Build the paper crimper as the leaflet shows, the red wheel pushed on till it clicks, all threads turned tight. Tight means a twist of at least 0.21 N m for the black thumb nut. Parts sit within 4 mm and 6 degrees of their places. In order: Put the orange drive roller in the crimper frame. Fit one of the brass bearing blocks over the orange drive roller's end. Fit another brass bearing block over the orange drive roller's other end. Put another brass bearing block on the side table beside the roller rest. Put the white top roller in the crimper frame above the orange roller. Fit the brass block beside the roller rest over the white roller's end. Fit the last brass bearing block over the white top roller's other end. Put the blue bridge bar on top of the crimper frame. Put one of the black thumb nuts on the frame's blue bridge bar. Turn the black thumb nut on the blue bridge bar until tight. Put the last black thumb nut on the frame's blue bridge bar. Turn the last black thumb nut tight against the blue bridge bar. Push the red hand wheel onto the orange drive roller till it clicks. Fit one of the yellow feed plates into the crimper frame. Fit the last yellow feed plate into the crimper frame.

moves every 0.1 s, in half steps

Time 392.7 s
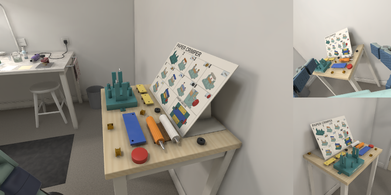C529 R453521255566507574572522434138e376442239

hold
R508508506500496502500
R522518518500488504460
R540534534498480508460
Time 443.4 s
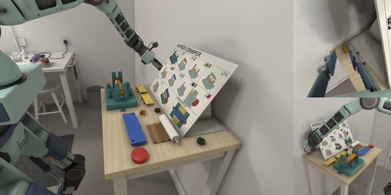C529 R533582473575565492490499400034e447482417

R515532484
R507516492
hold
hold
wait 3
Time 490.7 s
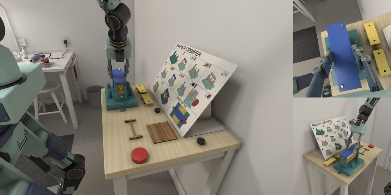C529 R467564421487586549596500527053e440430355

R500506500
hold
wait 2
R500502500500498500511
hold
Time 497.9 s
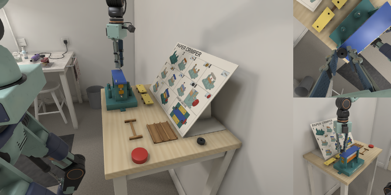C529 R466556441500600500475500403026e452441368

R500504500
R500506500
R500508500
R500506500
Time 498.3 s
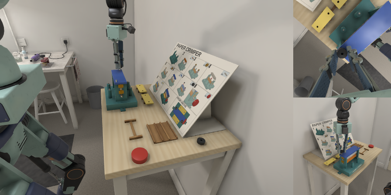C529 R466558441500600500475500403026e453441368

R500506500
R500506500
R500506500
R500506500
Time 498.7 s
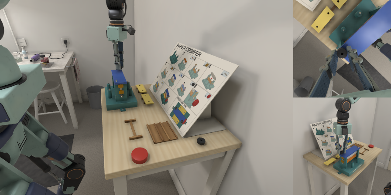C529 R466559442500600500475500403026e453442369

R501506498
R501504498500508500500
R500502500500548500500
R500502500500592500500
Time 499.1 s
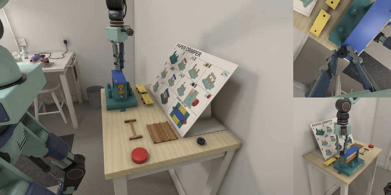C529 R466559441500600500452500412026e452441370

R500502500500614500500
R501502498500614500500
R500502500500616500500
R498502499500616500500
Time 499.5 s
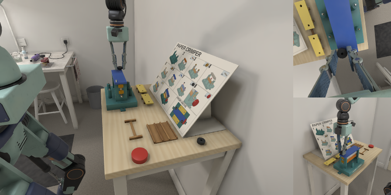C529 R466560441500600500402500482026e445437375

R498502499500614500500
R498502499500614500500
R500502500499614502500e478494519
R500502500499616502500
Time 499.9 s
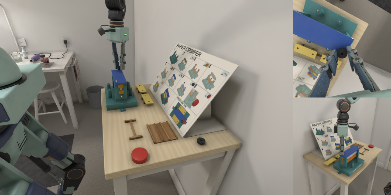C529 R466560441500600500423500564026e438435379

R498502499500614500500
R498502499500616500500
R498502499500616500500
R500502500500616500500
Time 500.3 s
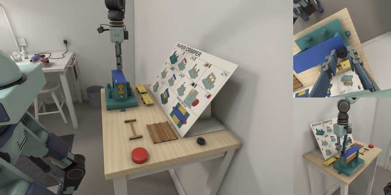C529 R466560441500600500501500600026e432433384

R500502500500614500500
R500502500500614500500
R500502500500614500500
R500502500500616500500e482500518
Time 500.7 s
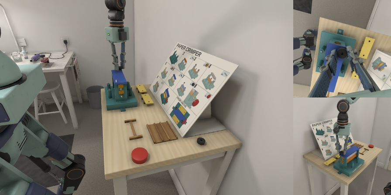C529 R466560441500600500578500563026e426433388

R500502500500614500500
R500502500500614500500
R500502500500614500500
R500502500500608500500
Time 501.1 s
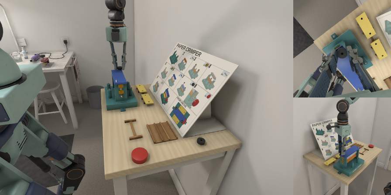C529 R466560441500600500598500482026e422433392

R500502500500568500500
hold
hold
R500502500500500500500
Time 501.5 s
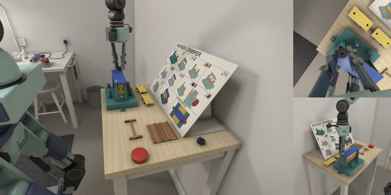C529 R466560441500600500593500463026e420433393

hold
hold
R500502500500498500510
R500502500500498500509
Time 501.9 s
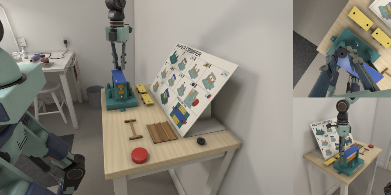C529 R466560441500600500593500463029e420433393

hold
hold
R500498500500474500500
R500498500500428500500
